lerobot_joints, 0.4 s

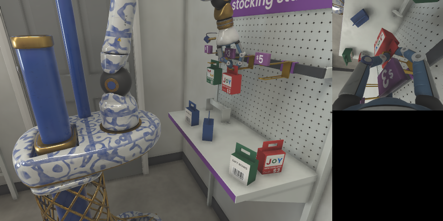R joints 30 6 21 101 -2 57 1, 513 -80 319, 27 -4 -96, 95 -15 28, 20, tips 0 -2 144, 23 12 147, -23 13 147. Torso joints 579. Base. Camera -79 -716 461, 39 84 -38, 90 -43 -2
{"j1.pos": 29.8, "j2.pos": 6.2, "j3.pos": 20.9, "j4.pos": 101.1, "j5.pos": -2.1, "j6.pos": 57.0, "j7.pos": 0.5, "grip.pos": 14, "thumb_x.pos": 0.0, "thumb_y.pos": -1.8, "thumb_z.pos": 144.1, "index_x.pos": 23.1, "index_y.pos": 12.1, "index_z.pos": 147.1, "middle_x.pos": -23.4, "middle_y.pos": 12.5, "middle_z.pos": 146.7, "t1.pos": 578.6, "forward.pos": 0.0, "left.pos": 0.0, "turn_left.pos": 0.0}

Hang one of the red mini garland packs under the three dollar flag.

{"j1.pos": 28.8, "j2.pos": 9.5, "j3.pos": 20.9, "j4.pos": 97.6, "j5.pos": -3.6, "j6.pos": 57.2, "j7.pos": 1.7, "grip.pos": 13, "thumb_x.pos": 0.0, "thumb_y.pos": 4.6, "thumb_z.pos": 140.5, "index_x.pos": 21.2, "index_y.pos": 5.7, "index_z.pos": 145.3, "middle_x.pos": -22.5, "middle_y.pos": 6.3, "middle_z.pos": 145.2, "t1.pos": 578.7, "forward.pos": 0.0, "left.pos": 0.0, "turn_left.pos": 0.0}
